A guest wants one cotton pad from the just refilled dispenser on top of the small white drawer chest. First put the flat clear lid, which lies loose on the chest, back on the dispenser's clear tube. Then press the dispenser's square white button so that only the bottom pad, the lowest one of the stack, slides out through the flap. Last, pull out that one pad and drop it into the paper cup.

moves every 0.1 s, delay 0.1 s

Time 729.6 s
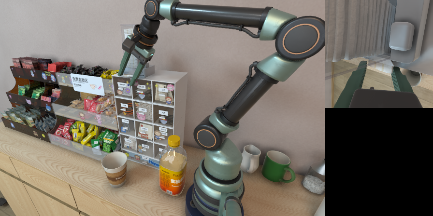C525 R464538392454582534576556467038

R500500500500500500497
hold
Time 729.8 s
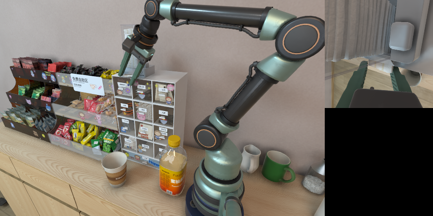C525 R464538392454582534576556467038

R500500500500500500497
hold
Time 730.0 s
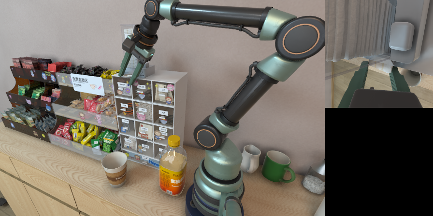C525 R464538392454582534576556467032

R500500500500500500497
hold
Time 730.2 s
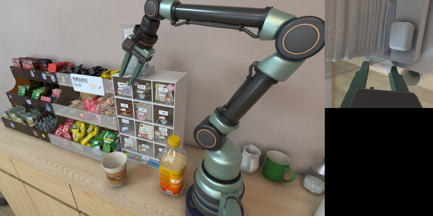C525 R464538392454582534576556467032

R500500500500500500497
hold
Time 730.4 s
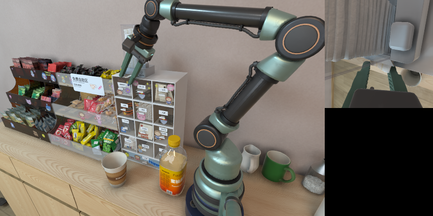C525 R464538392454582534576556467029

R500500500500500500497
hold
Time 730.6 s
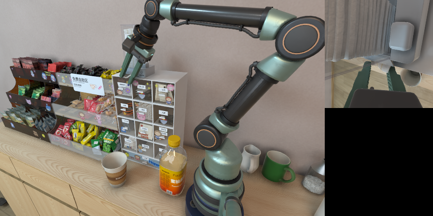C525 R464538392454582534576556467023

R500500500500500500497
hold
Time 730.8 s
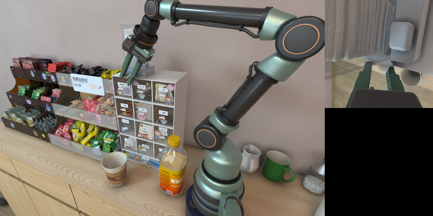C525 R464538392454582534576556467023

R500500500500500500497
hold
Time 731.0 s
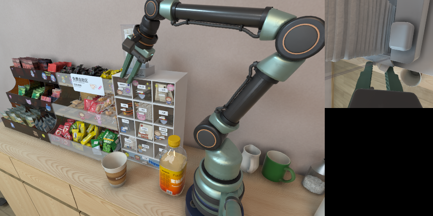C525 R464538392454582534576556467020

R500500500500500500497
hold
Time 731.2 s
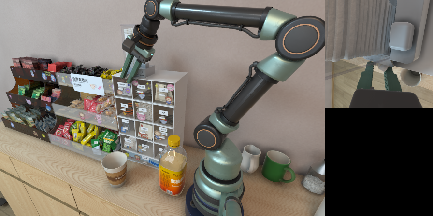C525 R464538392454582534576556467014

R500500500500500500497
hold
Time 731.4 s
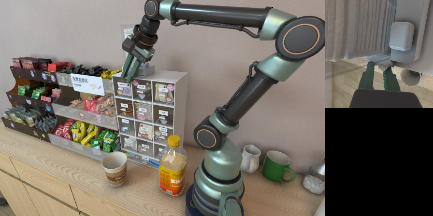C525 R464538392454582534576556467014

R500500500500500500497
hold
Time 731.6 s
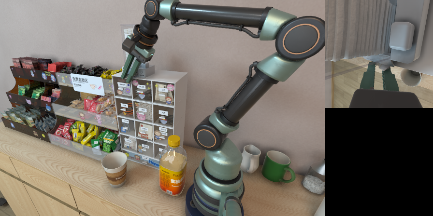C525 R464538392454582535576556467007

R500501500500500500497
hold
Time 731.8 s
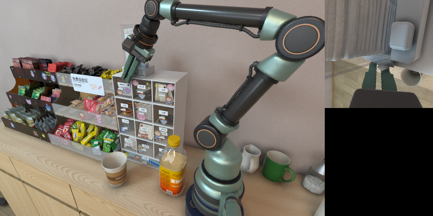C525 R464538392454582535576556467002

R500500501
hold
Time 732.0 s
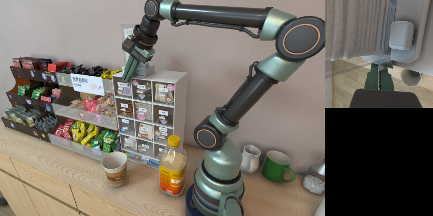C525 R464538392454582535576556467002

hold
hold
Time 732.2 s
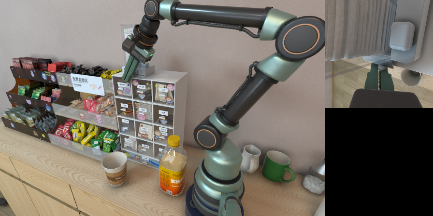C525 R464538392454582535576556467002

hold
R499500498
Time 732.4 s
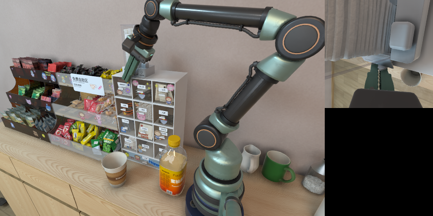C525 R464538392454582534576556467002

R498500496499500501500
R497500492499499501500
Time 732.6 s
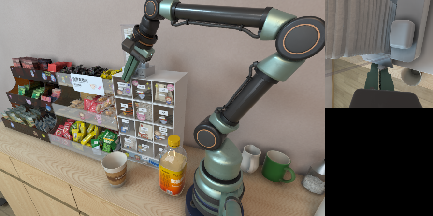C525 R463538391454582534575557467002

R495500488498498501500
R494500486
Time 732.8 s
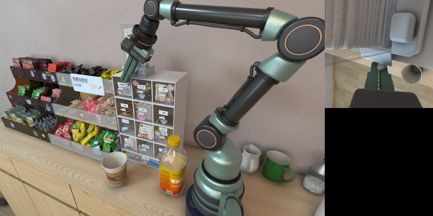C525 R462538389453582533576557467002

R493500485498498501500
R493500484498498501500
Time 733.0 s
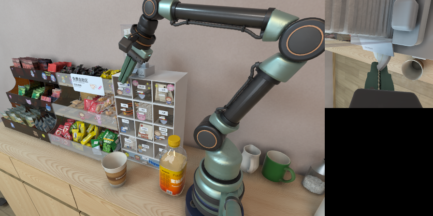C525 R461538386452582531576557467002

R493500483497498502500
R492500482497498502500
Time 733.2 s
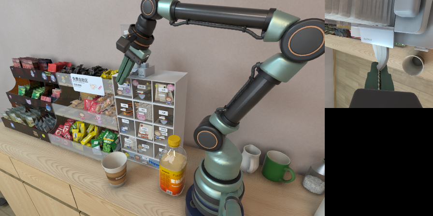C525 R460538383451582529575557468002

R492500482497498501500
R494500485498498501500
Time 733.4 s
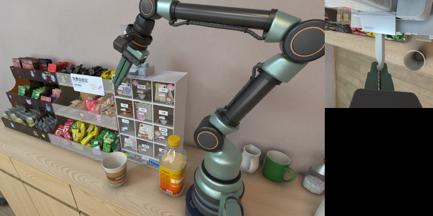C525 R458538378449582526575557467002

R496500490499499501500
R497500494
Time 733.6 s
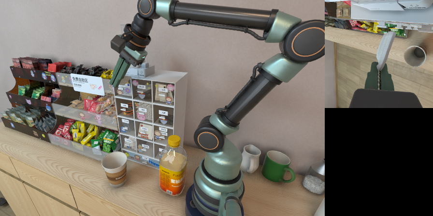C525 R457538376448582525575558468002

hold
R499500499500500500500
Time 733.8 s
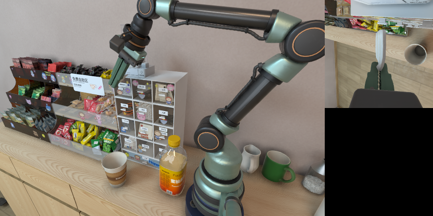C525 R457538376448582525575558467002

hold
hold
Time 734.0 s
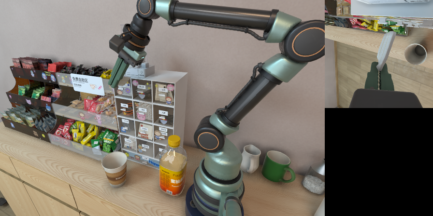C525 R457538376448582525575558467002

hold
hold
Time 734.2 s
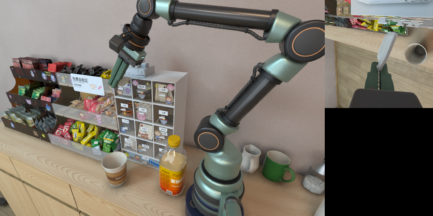C525 R457538375448582525575558467002

hold
hold
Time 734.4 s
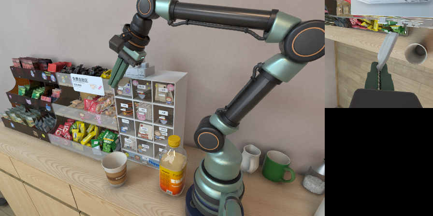C525 R457538375448582525575558467002

hold
hold
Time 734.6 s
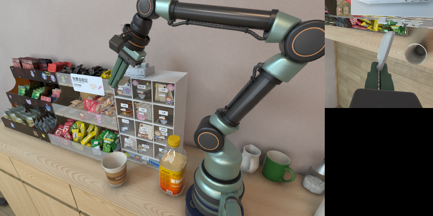C525 R457538375448582525575558467002

hold
hold
